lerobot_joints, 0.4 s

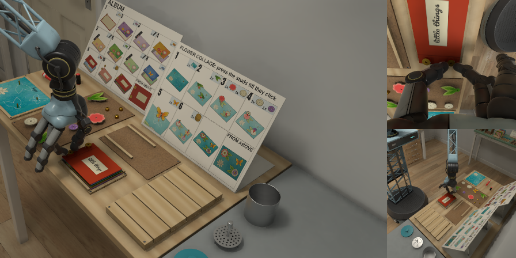R joints -40 72 -47 103 77 47 137, 693 53 873, -1 1 -100, -99 13 2, 9, tips 0 -18 175, 30 106 171, 0 14 177, -30 106 170. Torso joints 702. Base. Camera 110 -757 1666, 67 45 -59, 61 -79 10
{"j1.pos": -39.7, "j2.pos": 72.4, "j3.pos": -47.2, "j4.pos": 102.8, "j5.pos": 77.4, "j6.pos": 46.7, "j7.pos": 136.5, "grip.pos": 6, "thumb_x.pos": 0.0, "thumb_y.pos": -18.5, "thumb_z.pos": 174.8, "index_x.pos": 30.3, "index_y.pos": 106.1, "index_z.pos": 170.6, "middle_x.pos": 0.0, "middle_y.pos": 13.7, "middle_z.pos": 176.6, "ring_x.pos": -30.3, "ring_y.pos": 105.8, "ring_z.pos": 170.5, "t1.pos": 701.7, "forward.pos": 0.0, "left.pos": 0.0, "turn_left.pos": 0.0}

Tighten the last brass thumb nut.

{"j1.pos": -32.4, "j2.pos": 66.3, "j3.pos": -36.5, "j4.pos": 102.9, "j5.pos": 66.3, "j6.pos": 36.9, "j7.pos": 101.0, "grip.pos": 14, "thumb_x.pos": 0.0, "thumb_y.pos": -24.3, "thumb_z.pos": 174.9, "index_x.pos": 30.3, "index_y.pos": 106.3, "index_z.pos": 170.4, "middle_x.pos": 0.0, "middle_y.pos": 19.5, "middle_z.pos": 176.7, "ring_x.pos": -30.3, "ring_y.pos": 106.2, "ring_z.pos": 170.2, "t1.pos": 701.9, "forward.pos": 0.1, "left.pos": 0.0, "turn_left.pos": 0.0}
